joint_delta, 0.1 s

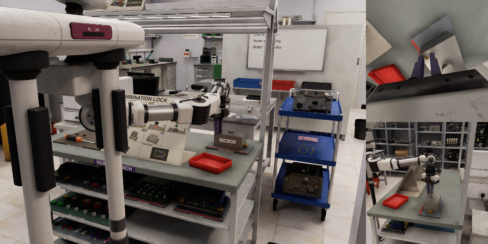R joints 54 87 -78 65 82 -99 -60, 836 -245 93, 0 -1 -100, 94 -34 0, 16. Torso joints 657. Base. Camera -574 -677 514, 89 39 -25, 41 -91 1

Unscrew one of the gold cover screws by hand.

R498496506498494496791500 B500500500
